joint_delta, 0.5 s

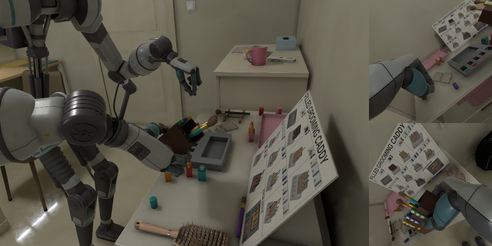R joints 36 66 -33 110 85 -45 89, 636 -266 193, 6 93 -37, 66 -31 -68, 64, tips 20 16 153, 30 100 155, 6 101 154. L joints 8 36 -4 136 22 -68 20, 533 249 153, 22 -4 -97, -96 17 -23, 0, tips 21 -49 153, 25 -66 155, 9 -54 86. Torso joints 517. Base. Camera 864 -794 528, -31 84 -44, 95 31 -7

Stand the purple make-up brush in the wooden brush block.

R532423474518337565495485t505537492i499476496m500488497 L500500501502501500500500t501497499i501503499m500500500 B500500500
